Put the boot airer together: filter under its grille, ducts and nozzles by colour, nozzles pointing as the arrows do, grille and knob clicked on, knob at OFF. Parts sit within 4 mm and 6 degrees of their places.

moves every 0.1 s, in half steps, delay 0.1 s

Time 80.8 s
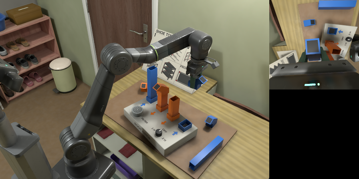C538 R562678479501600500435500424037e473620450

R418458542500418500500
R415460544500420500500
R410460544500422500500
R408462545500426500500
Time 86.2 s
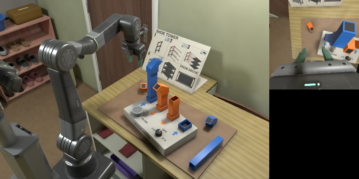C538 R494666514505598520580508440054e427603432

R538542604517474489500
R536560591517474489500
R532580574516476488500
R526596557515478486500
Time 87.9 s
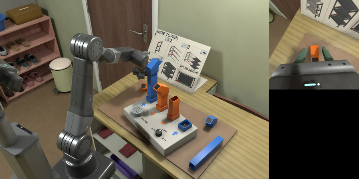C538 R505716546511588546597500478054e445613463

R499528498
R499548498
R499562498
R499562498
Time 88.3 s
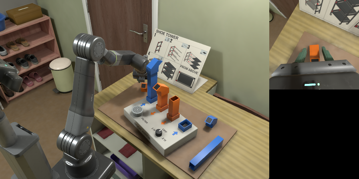C538 R505724546511588546597500478054e447615466

R499550498
R499528498
R499510498501500502460
R499500498501500502460
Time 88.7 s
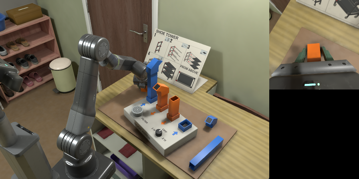C538 R505734546511588546597500478054e451618471

R499498498500500500460
hold
R499498498500500500460
R499498498500500500490
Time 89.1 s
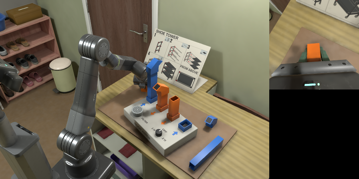C538 R505734546510588546597500478037e451618471

R499494498500500500490
R499474498500502500490
R499448498
R500418496500504500500
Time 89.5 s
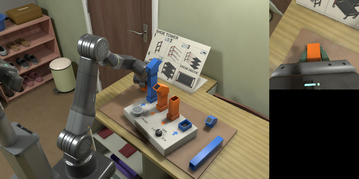C538 R505730546510588546597501477037e450618470

R502398495500508500500
R505382493500512500500
R509376491500514500500
R511374486500516500500
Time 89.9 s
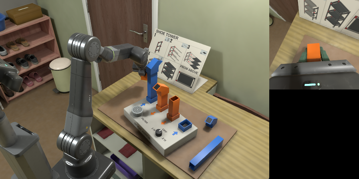C538 R506707545514588545595501470037e444611460

R514374482500518500500
R519376475500518500500
R524378468499518498500
R533384459499520498500
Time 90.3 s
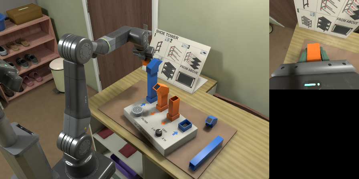C538 R510679540520588542590500457037e438607450

R542392448500522500500
R553408432500522500500
R561428419500522500500
R568456407500522500500
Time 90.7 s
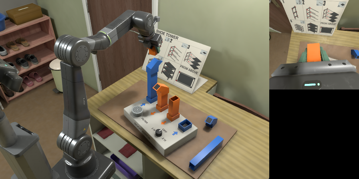C538 R521657528527588538582500443037e436605444

R570484397500522500500
R560512390499520498500
R545534387499520498500
R526546385499520498500
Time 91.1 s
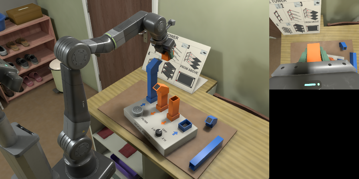C538 R535656505532588534572500431037e437605438

R512550383499518498500
R503552383500516500500
R501554388498516501500
R500564413498514501500
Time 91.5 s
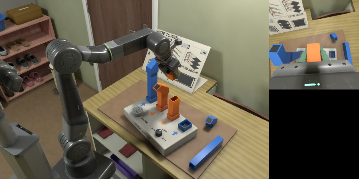C538 R539667479537588530562501422037e432603430

R498572441497510499500
R498564468499506498500
R498548487
R498530496
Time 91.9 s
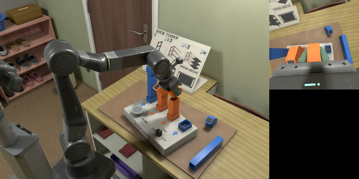C538 R539681467539588527557500418037e430603428

R499516498
hold
R498500501
hold
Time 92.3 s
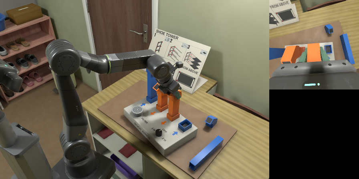C538 R539685467539588527557500418037e431603428

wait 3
R498500501
hold
hold
R498498501
hold
hold
R498504501
R498508501499502503500
R498510501
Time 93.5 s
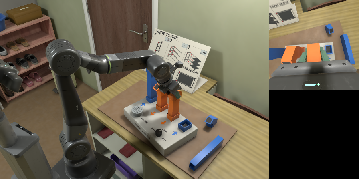C538 R539685467539588527557500418037e432603428

R500512500500500500500
R499518498
R497524499
R498530501
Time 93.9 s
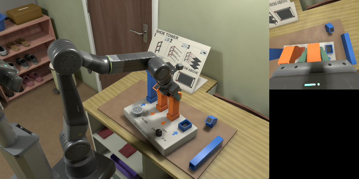C538 R539688467539588526556500417037e433603429

R498546501497500504500
R501552502
R502554504
R501544502496500506500
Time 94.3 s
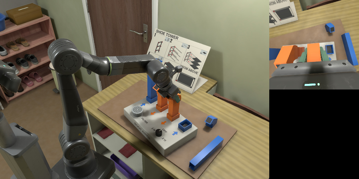C538 R539691467540588527556500417037e434603430

hold
hold
R500518500498500505500
R498502501499500503514
R497500499
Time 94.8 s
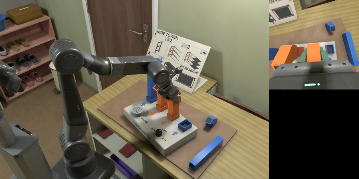C538 R539693467539588527556500417037e435603430

hold
R498498501
R498494501
R500474500
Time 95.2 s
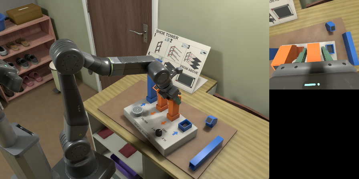C538 R539693467538588526556500417051e434603430

R499450498
R500424500
R504404500502502499500
R513392500508514503500
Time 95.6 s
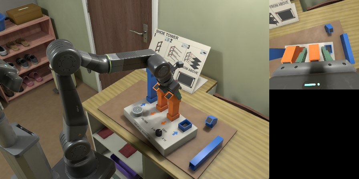C538 R539682467538589526556500417051e431603428

R523394497516530505500
R547426492525546510500
R570466484534560515500
R573514471539568516500
